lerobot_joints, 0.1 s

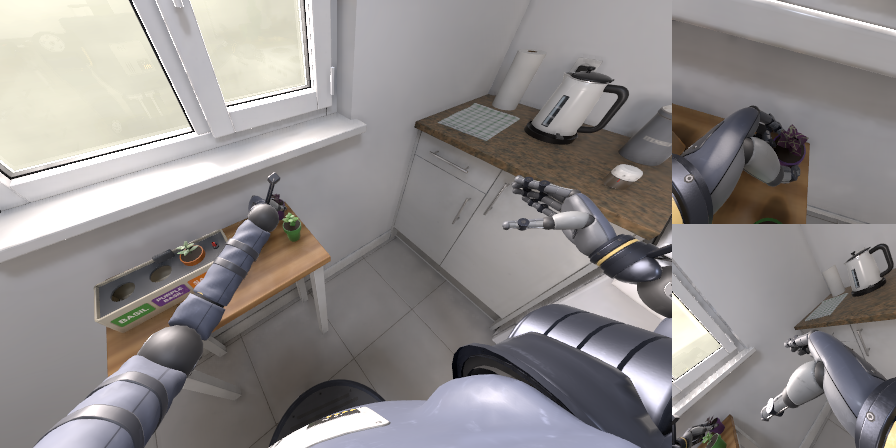R joints -44 19 76 135 101 -45 36, 307 -465 295, 78 56 -26, 61 -76 20, 96, tips 15 -12 123, 21 106 124, 4 106 125, -13 107 122, -28 104 102. L joints 43 0 -45 69 -12 -61 111, 721 -20 63, 51 -51 -69, -70 -71 1, 35, tips 15 -12 124, 15 -80 126, 6 -44 73, -10 -40 65, -21 -39 59. Torso joints 661. Base. Camera 124 -27 591, 63 -23 -75, -34 -94 0
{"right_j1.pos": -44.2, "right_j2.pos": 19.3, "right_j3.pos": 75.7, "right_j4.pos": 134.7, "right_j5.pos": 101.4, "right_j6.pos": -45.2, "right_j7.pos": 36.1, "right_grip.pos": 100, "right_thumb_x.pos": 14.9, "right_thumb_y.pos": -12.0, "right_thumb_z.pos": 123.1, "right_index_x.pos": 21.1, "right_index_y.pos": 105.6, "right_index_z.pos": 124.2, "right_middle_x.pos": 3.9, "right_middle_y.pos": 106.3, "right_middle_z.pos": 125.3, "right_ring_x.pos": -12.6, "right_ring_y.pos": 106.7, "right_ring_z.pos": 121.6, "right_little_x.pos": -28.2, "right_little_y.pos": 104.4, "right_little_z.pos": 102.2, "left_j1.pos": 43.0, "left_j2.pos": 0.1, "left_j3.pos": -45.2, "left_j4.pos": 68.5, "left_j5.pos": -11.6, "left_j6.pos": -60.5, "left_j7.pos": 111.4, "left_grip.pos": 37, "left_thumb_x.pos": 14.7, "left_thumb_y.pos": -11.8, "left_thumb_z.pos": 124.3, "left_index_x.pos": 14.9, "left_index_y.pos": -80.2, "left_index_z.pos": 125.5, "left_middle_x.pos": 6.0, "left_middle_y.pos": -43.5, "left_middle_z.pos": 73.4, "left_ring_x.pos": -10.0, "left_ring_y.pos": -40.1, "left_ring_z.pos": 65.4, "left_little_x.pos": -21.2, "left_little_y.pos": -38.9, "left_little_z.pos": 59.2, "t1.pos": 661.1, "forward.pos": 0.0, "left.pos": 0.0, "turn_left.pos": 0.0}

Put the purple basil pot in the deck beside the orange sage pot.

{"right_j1.pos": -44.2, "right_j2.pos": 19.2, "right_j3.pos": 75.7, "right_j4.pos": 134.7, "right_j5.pos": 101.4, "right_j6.pos": -45.3, "right_j7.pos": 36.1, "right_grip.pos": 100, "right_thumb_x.pos": 14.9, "right_thumb_y.pos": -12.0, "right_thumb_z.pos": 123.1, "right_index_x.pos": 21.1, "right_index_y.pos": 105.6, "right_index_z.pos": 124.3, "right_middle_x.pos": 3.9, "right_middle_y.pos": 106.3, "right_middle_z.pos": 125.3, "right_ring_x.pos": -12.6, "right_ring_y.pos": 106.7, "right_ring_z.pos": 121.6, "right_little_x.pos": -28.2, "right_little_y.pos": 104.3, "right_little_z.pos": 102.2, "left_j1.pos": 43.0, "left_j2.pos": 0.2, "left_j3.pos": -45.0, "left_j4.pos": 69.4, "left_j5.pos": -11.4, "left_j6.pos": -61.2, "left_j7.pos": 111.0, "left_grip.pos": 20, "left_thumb_x.pos": 15.7, "left_thumb_y.pos": -26.8, "left_thumb_z.pos": 122.3, "left_index_x.pos": 15.9, "left_index_y.pos": -68.1, "left_index_z.pos": 123.5, "left_middle_x.pos": 6.0, "left_middle_y.pos": -43.5, "left_middle_z.pos": 70.4, "left_ring_x.pos": -10.0, "left_ring_y.pos": -40.1, "left_ring_z.pos": 63.2, "left_little_x.pos": -20.5, "left_little_y.pos": -38.9, "left_little_z.pos": 57.0, "t1.pos": 661.1, "forward.pos": 0.0, "left.pos": 0.0, "turn_left.pos": 0.0}
